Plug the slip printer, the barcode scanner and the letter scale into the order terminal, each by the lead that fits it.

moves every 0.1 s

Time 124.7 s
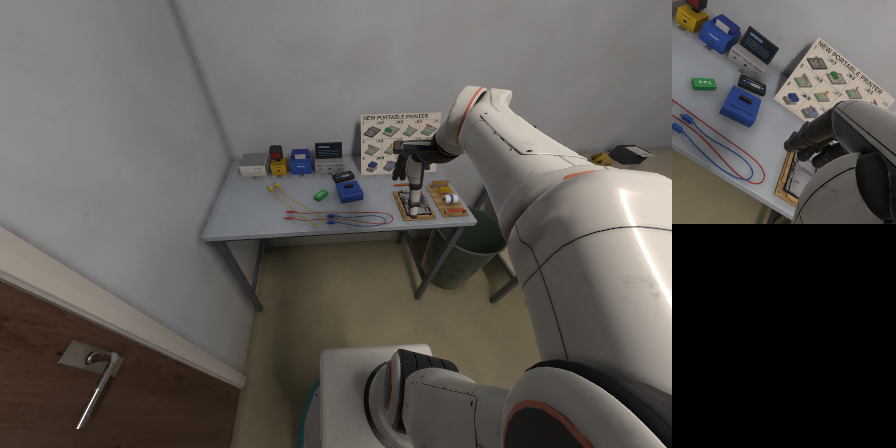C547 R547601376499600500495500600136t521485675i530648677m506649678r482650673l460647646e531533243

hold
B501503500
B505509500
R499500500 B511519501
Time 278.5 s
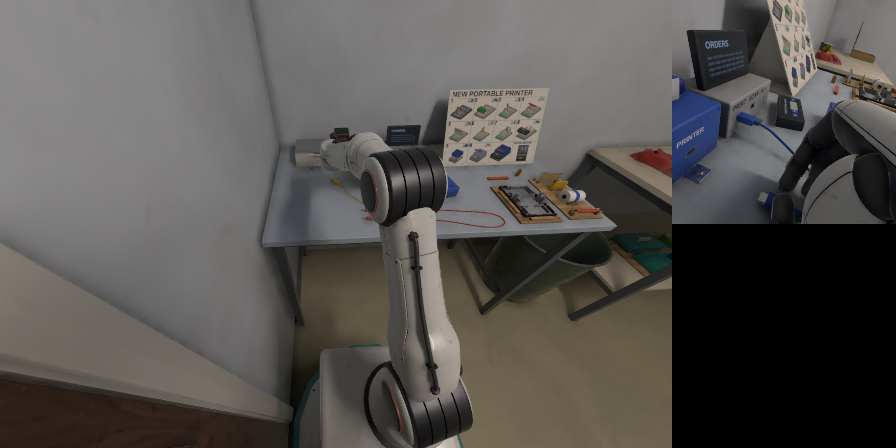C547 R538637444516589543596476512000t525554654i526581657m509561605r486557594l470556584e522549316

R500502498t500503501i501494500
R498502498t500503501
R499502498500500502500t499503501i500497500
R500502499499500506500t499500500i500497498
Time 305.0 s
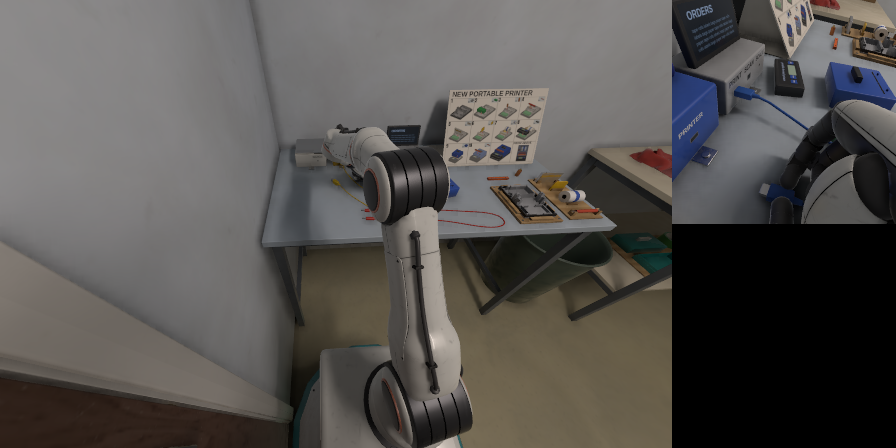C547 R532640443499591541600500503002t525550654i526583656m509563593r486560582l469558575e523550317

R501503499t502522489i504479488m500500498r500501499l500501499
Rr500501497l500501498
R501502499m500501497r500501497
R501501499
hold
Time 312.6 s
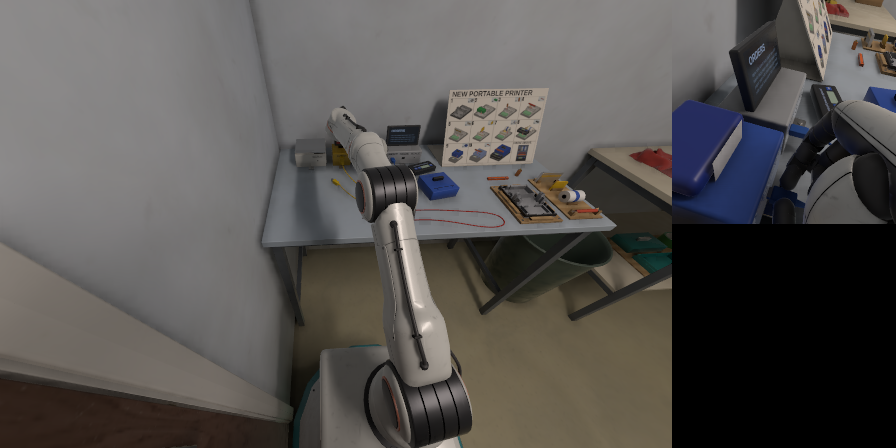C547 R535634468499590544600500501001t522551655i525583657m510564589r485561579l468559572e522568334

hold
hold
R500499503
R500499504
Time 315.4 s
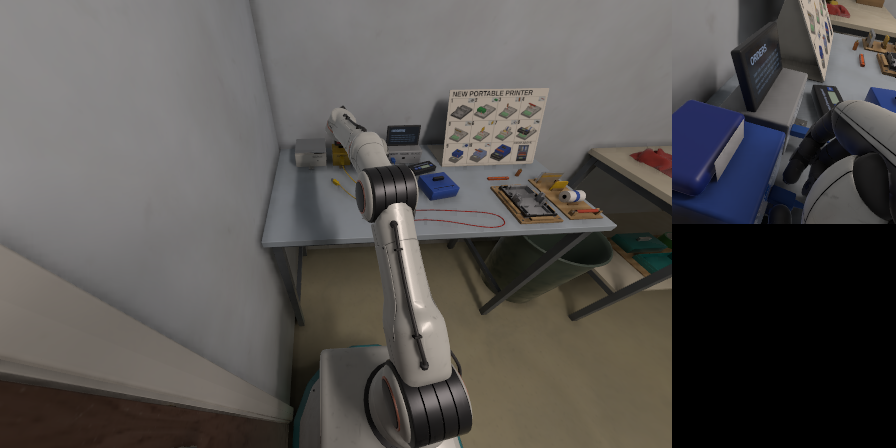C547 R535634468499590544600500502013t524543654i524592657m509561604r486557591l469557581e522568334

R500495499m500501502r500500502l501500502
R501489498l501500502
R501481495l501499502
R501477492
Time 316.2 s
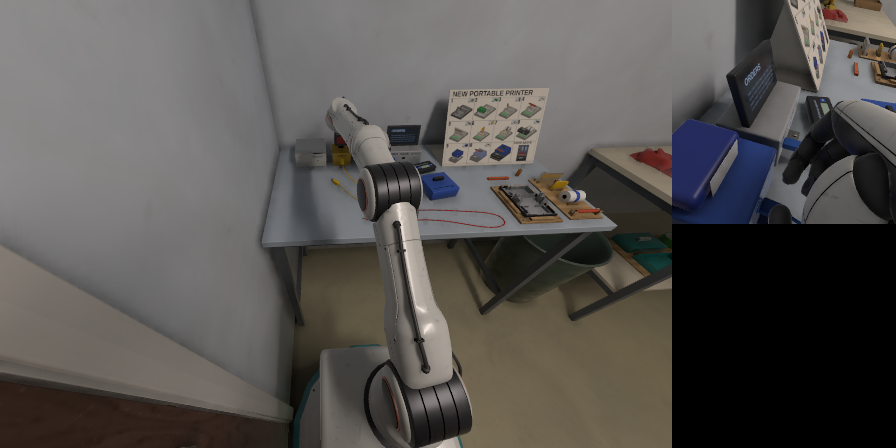C547 R535626466499590544600500502013t524543654i524591657m509562605r486557593l470555585e522564331

R504488495499495500500t501497500i500503499
R508479491498489500500t500491500i499508499
R511478488498484500500t499490501i499509500
R511487487497482500500t499493500i499506500
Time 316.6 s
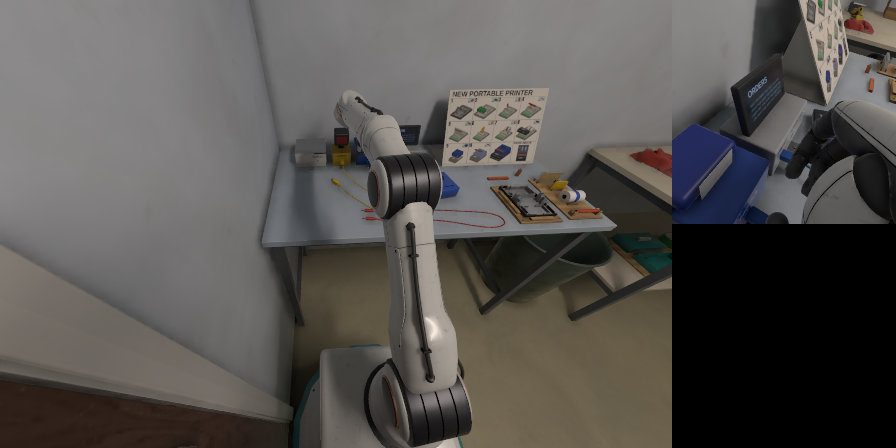C547 R537619463492591540598500520026t524533655i524600656m509562606r486557593l470555585e526557325

R512491486498482500500
R512491486498483499500
R512491486498482499500
R511493487498482499500
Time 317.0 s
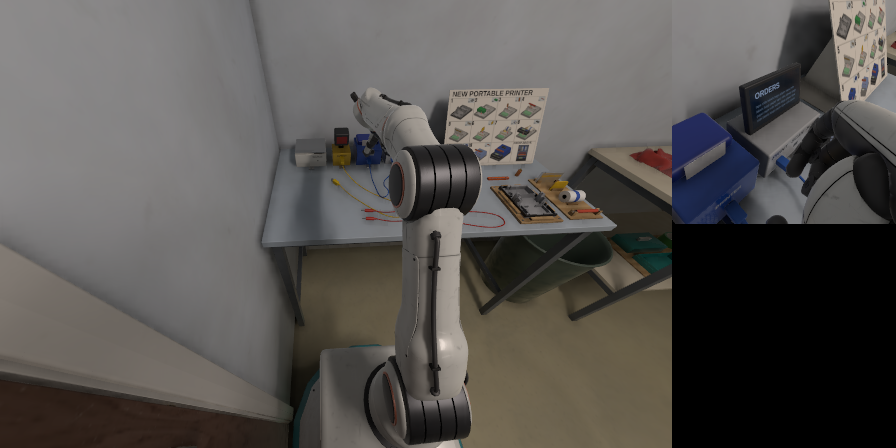C547 R542616457483593534589499545028t523532654i523601656m509562606r486557593l470555585e532547315

R512495487498482499500
R511497487498482499500
R511498487498483498500
R511499487498483498500
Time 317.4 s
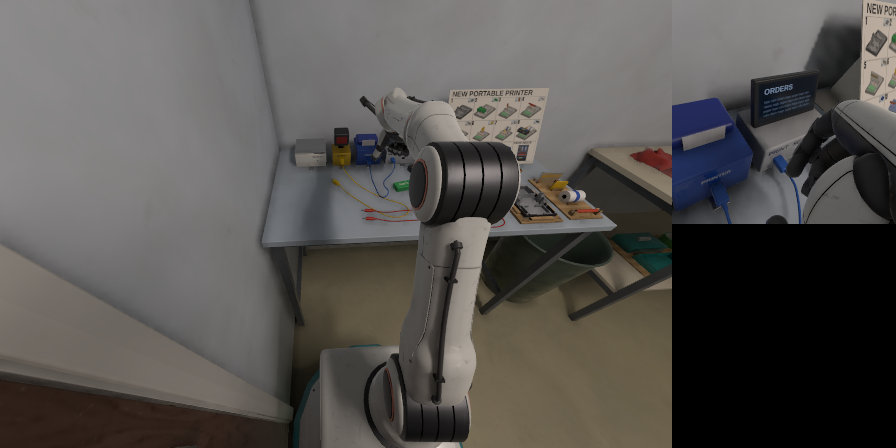C547 R546616451478594525574499567028t523532654i523601656m509562606r486557593l470555585e536542308

R511499487498483498500
R511499487498482498500
R510499487498482499500
R511499488498482499500
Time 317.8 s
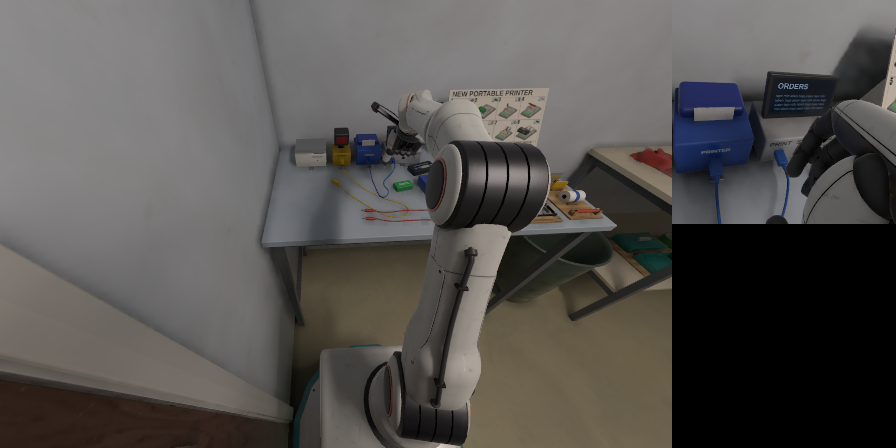C547 R550616446475596516553499585028t523532654i523601656m509562606r486557593l470555585e540540303

R511499488498482498500
R511499487498482498500
R510500487499483499500
R510502487499483499500
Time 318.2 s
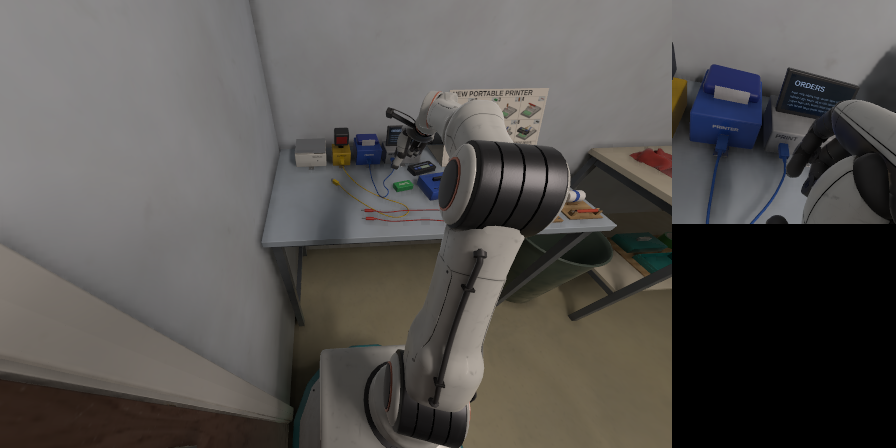C547 R554616440476597508529499596028t523532654i523601656m509562606r486557593l470555585e544540302

R509504487499482498500
R509505487499482498500
R509506487499482498500
R509507487499482498500
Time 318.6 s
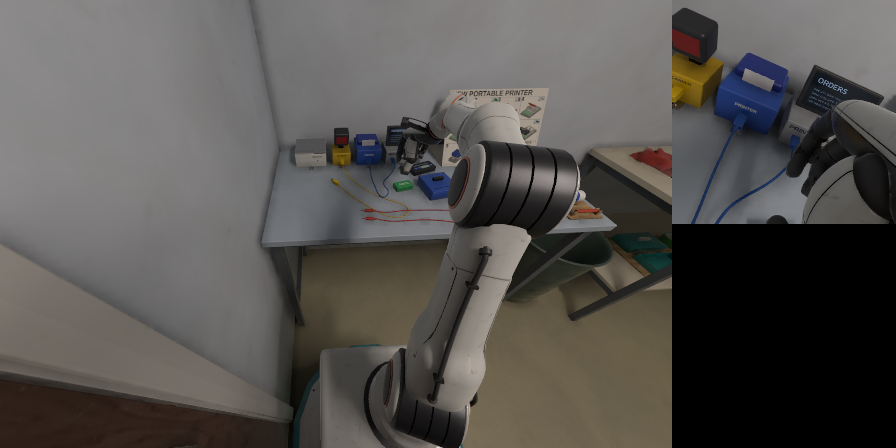C547 R557618435478598502505499600028t523532654i523601656m509562606r486557593l470555585e547541303

R509507487500482498500
R509507487500483498500
R508513488499484498500
R506518490499486499500
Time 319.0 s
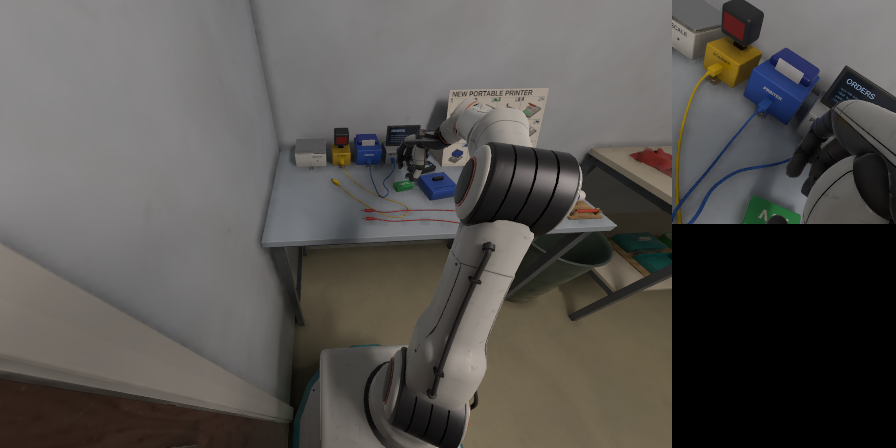C547 R562623430483598496476500597028t523532654i523601656m509562606r486557593l470555585e551542305

R504513494499492500500
R502504496
hold
hold
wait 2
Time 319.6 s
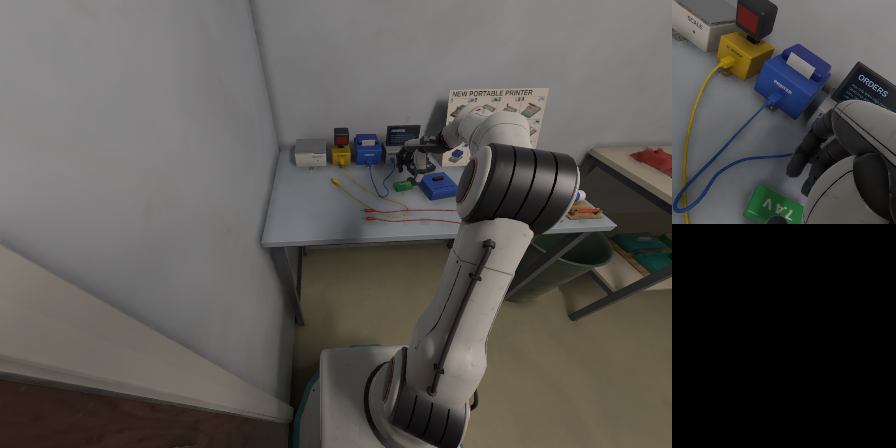C547 R562626428483598495472500596028t523532654i523601656m509562606r486557593l470555585e552544306

hold
R499499499
hold
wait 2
R500516501
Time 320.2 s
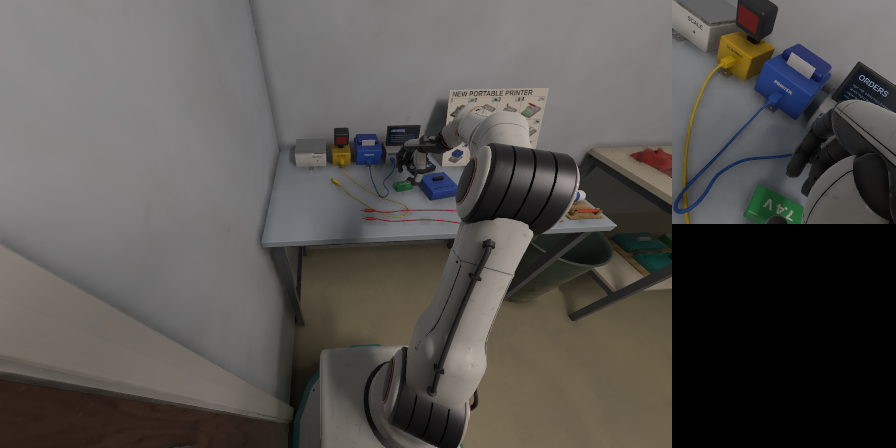C547 R562626429483598495472500596028t523532654i523601656m509562606r486557593l470555585e552544307

R500531502
R500530501500499500500
R500516499
R500509498
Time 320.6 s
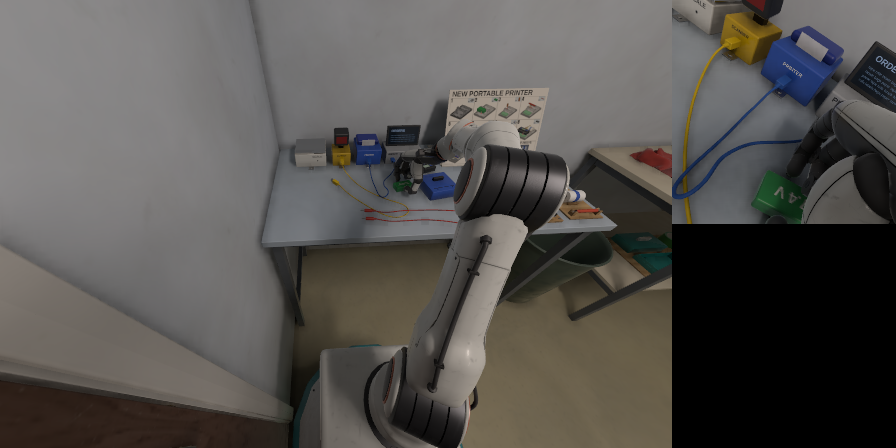C547 R562636429483598495471500596028t523532654i523601656m509562606r486557593l470555585e553546309

R500509499
hold
R500501499
hold
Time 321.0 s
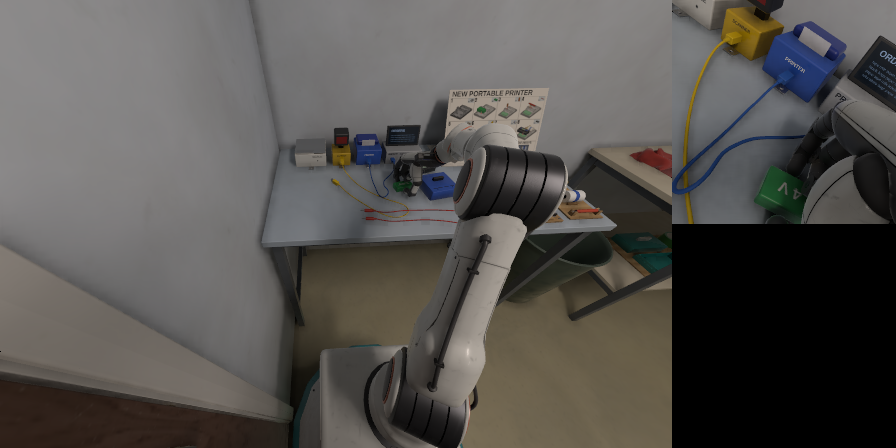C547 R562639429483598495471500596028t523532654i523601656m509562606r486557593l470555585e553546310

hold
Rt500505500i500497500
Rt501508500i501495500
Ri501495500
Ri501495500
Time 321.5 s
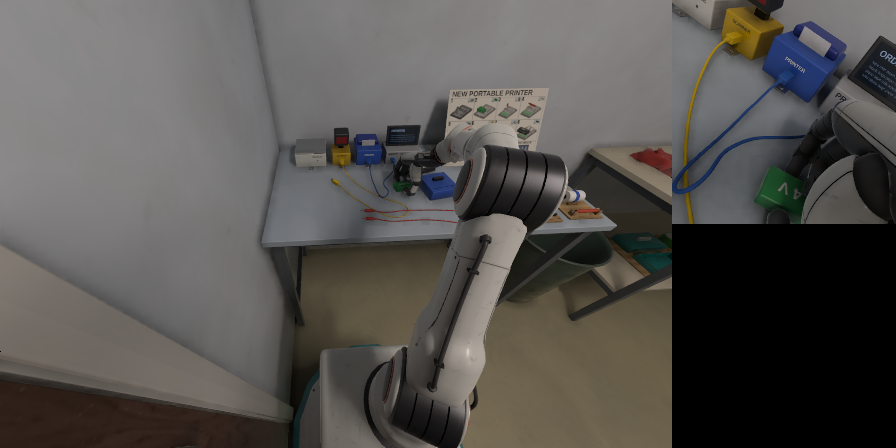C547 R562639429483598495471500596019t524539654i524597656m509562606r486557593l470555585e553546310

Rt500497500i499500500
Rt500499499i500498499m500500499l500500499
Rt500502499i501496498m500500495r500500496l500500497
Rt500506499i501493498l501501496
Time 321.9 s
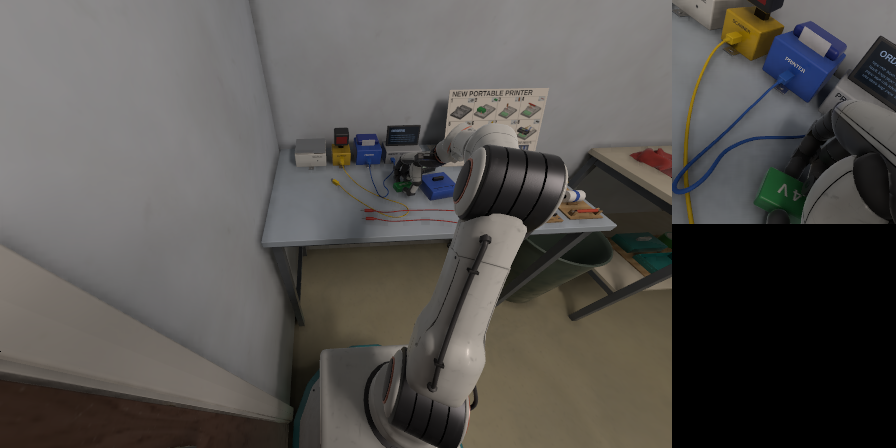C547 R562639429483598495471500596019t524538654i524595656m509562604r486557592l469555583e553546310

Rm500500495r500500496l501501496
Rm500500496r500500496l501501496
Rt501505499m500500496r500501496
Rm500500496r500501496l501501497
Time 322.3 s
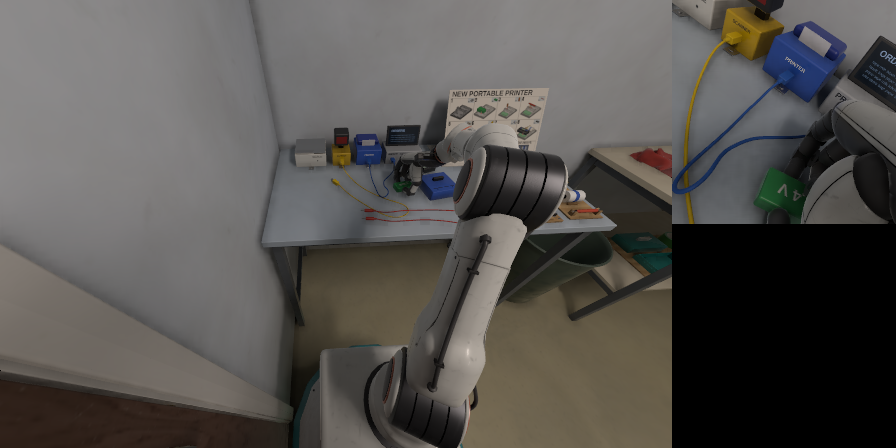C547 R562639429483598495471500596018t524539654i524594656m509562597r486557587l470557578e553546310

Ri501494498m500500496r500501496l500501497
Rt500505498m500500496r500501496l500501497
Rm500500496r500501496l500501497
R499497498500498500500m500501496l500501497
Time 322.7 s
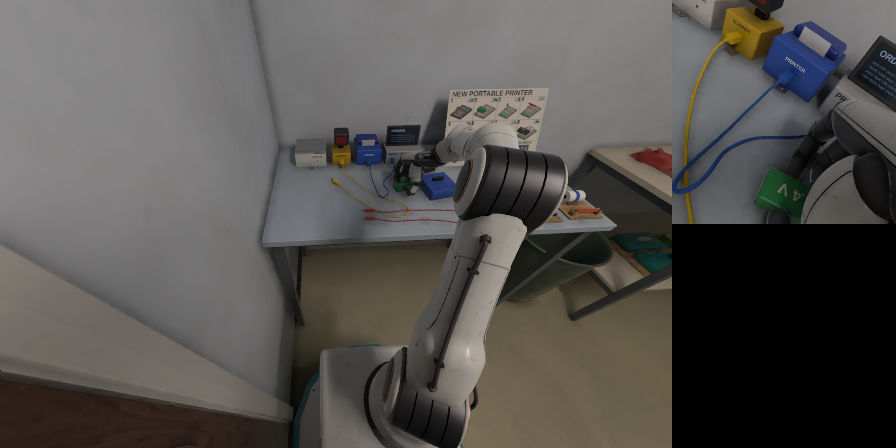C547 R562639429483598495471500596018t524539654i524594656m509562592r486559582l469558574e553546310

R499495497500495500500r499502498l500501498
R499495496500489500500
R498497494500484500500
R498499493500482500500
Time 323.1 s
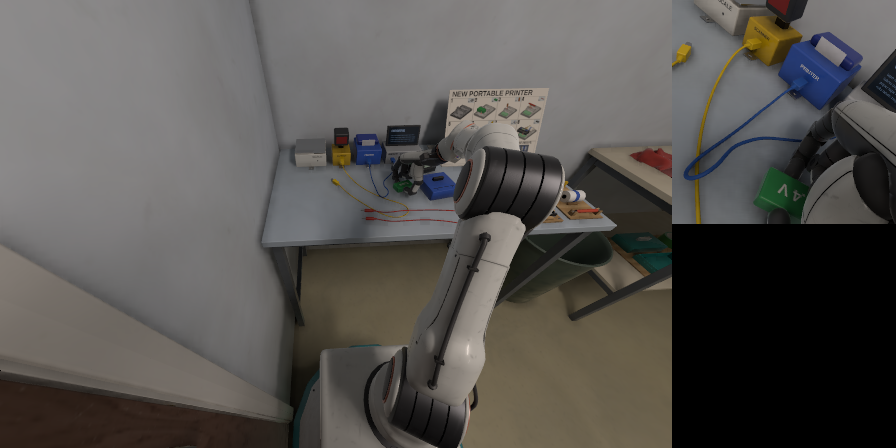C547 R562638428484598492457500590018t524539654i524593656m509563589r486560580l469559572e555548312

R498499492500482501500
R498499492499482501500
R497499493499482500500
R497498493499482500500
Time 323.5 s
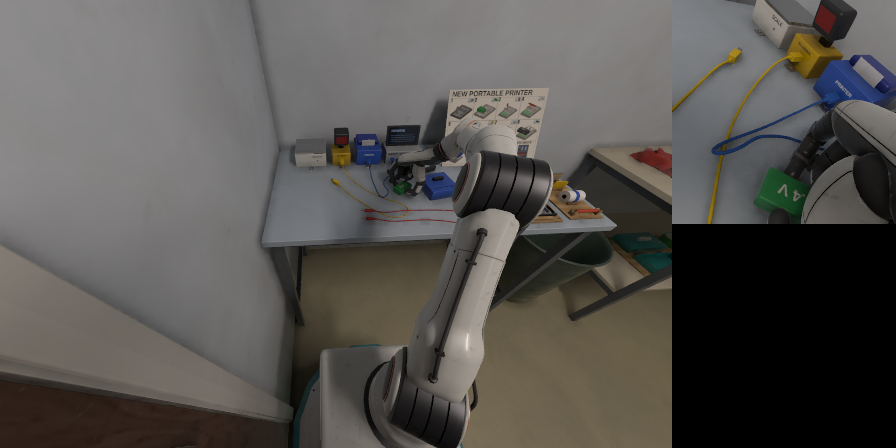C547 R561638424487599489434500575018t524539654i524593656m509563589r485560580l469559572e557552317

R497499493499483501500
R498501495499488501500
R499503497
R499502498500498500500
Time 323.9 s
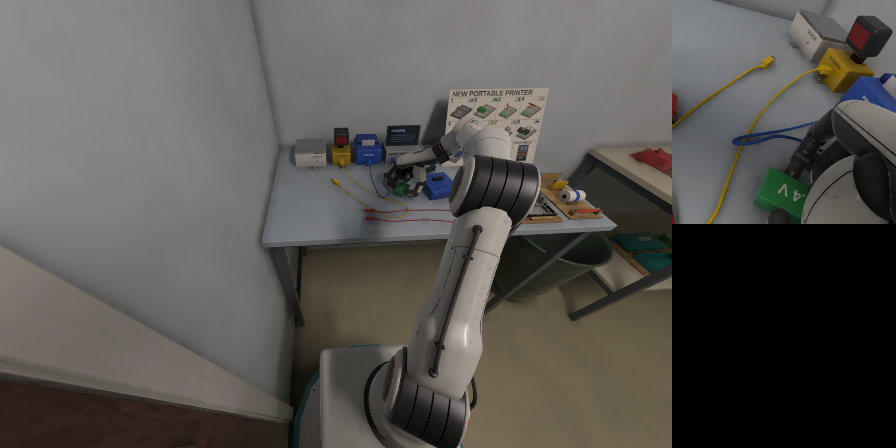C547 R560639422489598486422500563018t524539654i524593656m509563589r485560580l469559572e559556320

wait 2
Rt501504499i501496499m500501500
Rt500501500i500499500m500501500
Rt500499500i500501500m500499500
R500500499t500499500i500501500m500499500
Rt500498500i500502500
